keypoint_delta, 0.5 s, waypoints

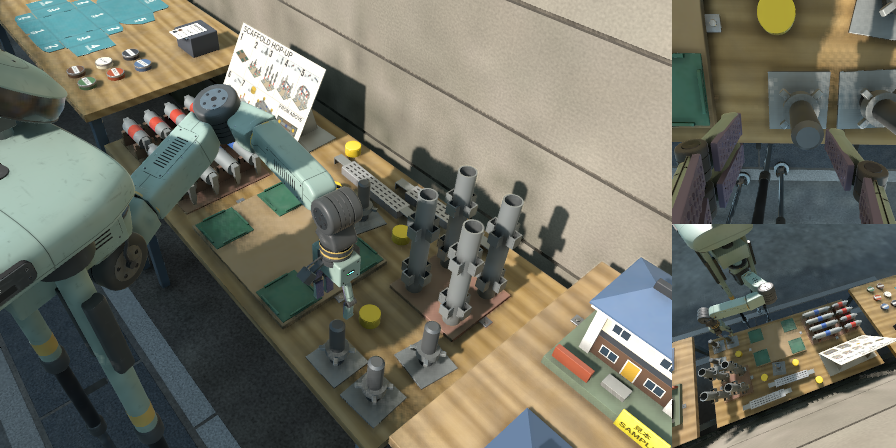R 4 909 721, 0 100 0, 64 0 -77, 66. Base. Camera 1770, 0 69 72, 100 0 0

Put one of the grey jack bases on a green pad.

R502512480501501500501500500 B500500500
